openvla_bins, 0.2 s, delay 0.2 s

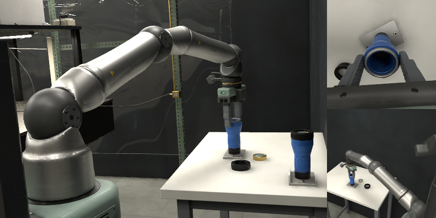R 238 43 1424, 6 98 16, 64 -17 75, 57. Base. Camera 410, -7 -98 -16

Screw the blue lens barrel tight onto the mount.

128 128 128 134 211 142 110 128 128 128
